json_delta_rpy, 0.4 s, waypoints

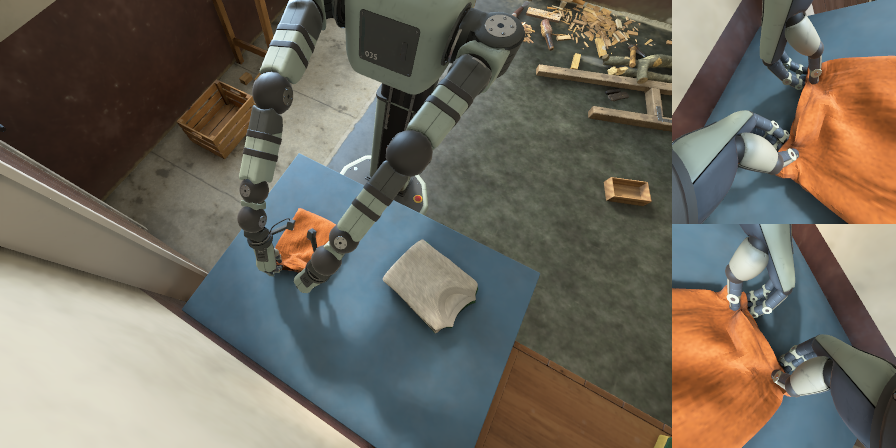R 640 -49 854, -26 1 -96, 88 42 -23, 1, tips 14 39 101, 17 52 106, 3 54 105, -10 48 102. L 629 58 853, -31 -1 -95, -87 41 28, 3, tips 14 -35 103, 18 -50 105, 3 -50 105, -11 -46 102. Base. Camera 744 256 1748, -30 -23 -93, -51 86 -5

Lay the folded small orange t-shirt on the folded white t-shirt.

{"right": {"position": {"x": -6.5, "y": -2.1, "z": 14.9}, "rotation": {"roll": 1.3, "pitch": -1.9, "yaw": 0.4}, "grip": 0.00, "thumb": {"thumb_x": 0.4, "thumb_y": 8.0, "thumb_z": -3.3}, "index": {"index_x": -0.2, "index_y": -11.5, "index_z": -4.2}, "middle": {"middle_x": 0.3, "middle_y": -3.4, "middle_z": -1.1}, "ring": {"ring_x": 0.3, "ring_y": 0.1, "ring_z": 0.0}}, "left": {"position": {"x": -6.1, "y": 0.4, "z": 16.2}, "rotation": {"roll": -1.3, "pitch": -2.9, "yaw": 0.0}, "grip": 0.00, "thumb": {"thumb_x": 0.6, "thumb_y": -12.8, "thumb_z": -5.2}, "index": {"index_x": -0.7, "index_y": 8.4, "index_z": -3.5}, "middle": {"middle_x": 0.7, "middle_y": 4.9, "middle_z": -2.0}, "ring": {"ring_x": 0.2, "ring_y": 1.0, "ring_z": -0.1}}}
